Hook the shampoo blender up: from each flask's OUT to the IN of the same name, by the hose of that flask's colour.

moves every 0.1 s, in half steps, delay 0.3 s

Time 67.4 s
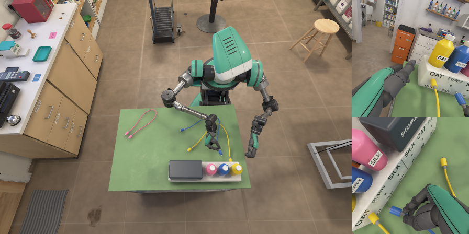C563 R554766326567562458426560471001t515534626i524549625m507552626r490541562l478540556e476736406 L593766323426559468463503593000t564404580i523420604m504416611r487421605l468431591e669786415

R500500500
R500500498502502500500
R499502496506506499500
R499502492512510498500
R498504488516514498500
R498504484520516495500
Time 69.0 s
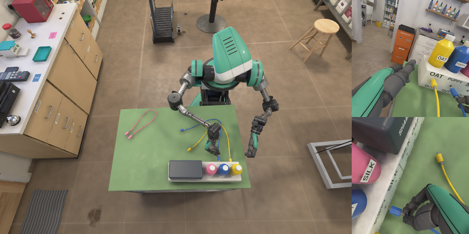C563 R553769319561569461426567502001t515534626i524549625m507552626r490541560l479540555e487734399 L593765323426559468463503593000t564404580i523420604m504416611r487421605l468431591e669786415

R500496498
R501496496
R501498494
R499498494
R499500494
R499500490
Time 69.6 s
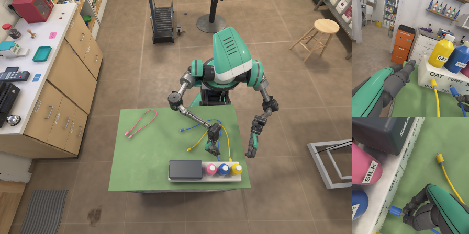C563 R553768318561569461426567502001t515534626i524549625m507552626r490541560l479540555e487734398 L593765324426559468463503593000t564404580i523420604m504416611r487421605l468431591e669786415

R500500488
R501498490
hold
hold
Rr500500501
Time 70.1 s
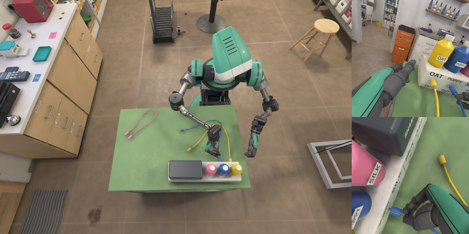C563 R553768316561569461426567502001t514533626i523548625m507551626r490541560l479540555e489734398 L593765324426559468463504593000t564404580i523420604m504416611r487421605l468431591e669786415

Rl500500501 L499500496
L500490486496506503500
Rr500500501 L502480471492512503500
L504468451487520506500
L504460437483526508500
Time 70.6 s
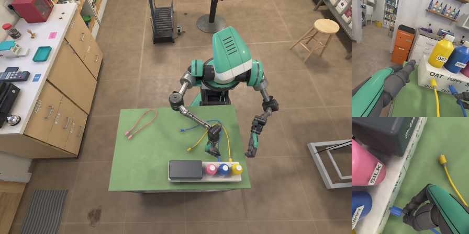C563 R553768316561569461426567502001t514533626i523548625m507551626r490541561l479540555e489734398 L592765323426559468463504593000t564404580i523420604m504416611r487421605l468431591e669786415

L502466425481530509500
R499502494 L503478419481530509500
L503494415481530511500
L504502413481528511500
L504510413481526509500
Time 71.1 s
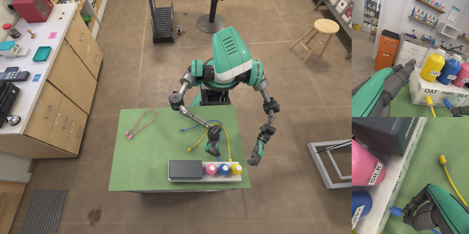C563 R553768316561569461426567502001t514533626i523548625m507551626r490541562l479540556e489734398 L593757310417551478483515597000t564404580i523420604m504416611r487421605l468431591e667781409

L505514415483522508500
L501518429487516506500
L497516446493510505500
L487518463
L474522473
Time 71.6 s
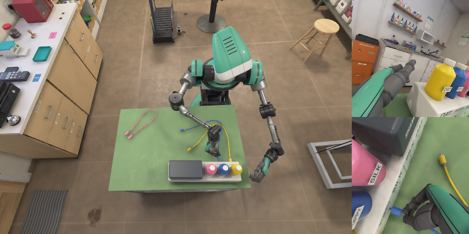C563 R553768316561569461426567502001t514533626i523548625m507551626r490541562l479540556e489734398 L593757289409542492505529596000t564404580i523420604m504416611r487421605l468431591e654773396

L462528473
L452530472
L445526481500500498500
L445518493
L456512504
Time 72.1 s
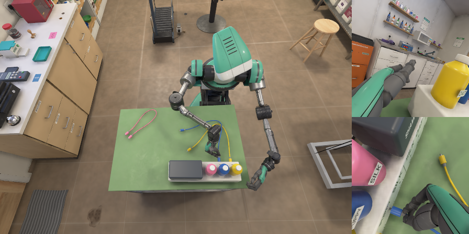C563 R553768316561569461426567502001t514534626i523548625m507551626r490541562l479540556e489734398 L587762280409540494507531595000t564404580i523420604m504416611r487421605l468431591e641764389

L467508510
L482506513
L491500511
L497500506
hold
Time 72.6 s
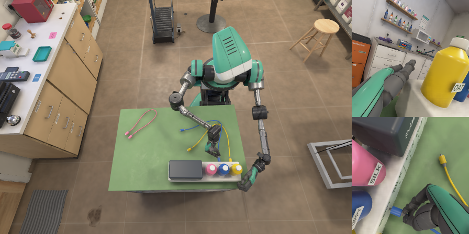C563 R553768316561569461426567502001t514534626i523548625m507551626r490541562l479540556e489734398 L576766280409541494508531595000t564404580i523420604m504416611r487421605l468431591e634763388

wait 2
Li500500501
hold
L500502498
hold
L500502498
hold
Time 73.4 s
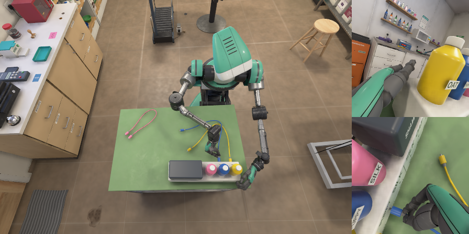C563 R553768316561569461426567502001t514534626i523548625m507551626r490541562l479540556e489734398 L575766281409541494507531595000t564404580i523419605m504416611r487421605l468431591e635766389

hold
R501500490 L500502502
R500500486 L499502506
R500500484 L501504508
R500502482 L501504506i500501499
R500502482 Li500503499
R502502482
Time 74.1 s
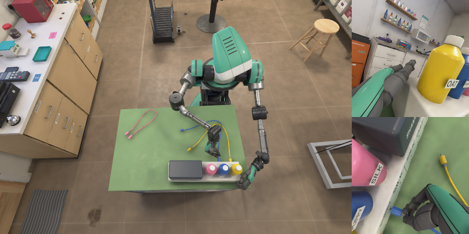C563 R553768316561569462426567502001t514533626i523548625m507551625r490541562l479540556e490734397 L575766282409541494507531595000t564404580i523418606m504416611r487421605l468431591e635767390

R502502482 Li500506499
hold
Li500507498
Li500508498
L498504502
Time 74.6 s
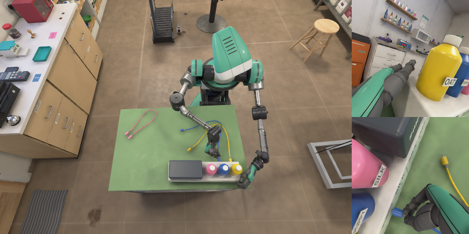C563 R552768314561569462426567502001t511533626i523547625m507551626r490541562l479540556e491734397 L575766283409541494507531595000t564404580i523416605m504416611r487421605l468431591e636768390

R504500483 L499504504i500509498
R504500481 L499504508
R504500481 L499506510i500511498
R502500484 L500506514
R504500483 Li500514497
R504500481 Li500516496
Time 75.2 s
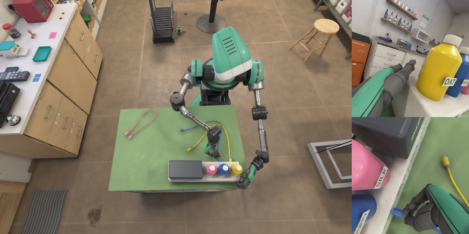C563 R552768313561569462426567502001t510533625i523546624m507551626r490541562l479540556e491734396 L575767283409541494507531595000t564404580i523415605m504416611r487421605l468431591e636769391

Li500518496
Li500519495r500501500
Li500521494
Li500522494m501501499r501502500
L499504504i499523493
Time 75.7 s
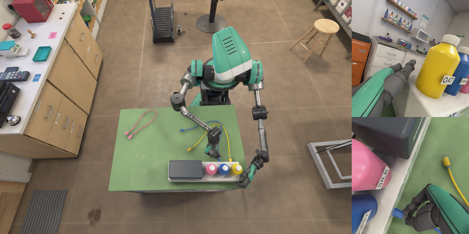C563 R552768313561570462426567503000t508533625i522545624m507551625r490541562l479540556e492734396 L575767284409541494507530595000t564404580i523412606m504415611r486421606l468431591e637770391

R503500490 L499504496i499524493
R503500494 L498506488i499524492m500501500
R504500499 L499508490i500522491
R503500504 L500508498m499500501r499499500
R503500506
R503500508
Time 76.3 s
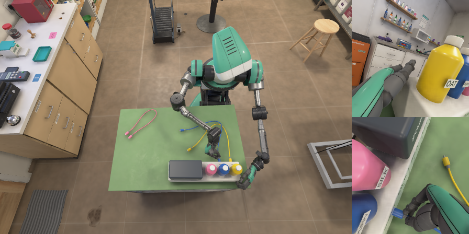C563 R552768313561569461426567503000t508533625i522545624m507551625r490541562l479540556e492734396 L575766282409541494508531595000t564404580i523420605m505416611r487422606l468431591e635767390

R503500508
Li498514494
hold
hold
R501498504t506513497i500501500m499497498l500500501 L504506497i499513495
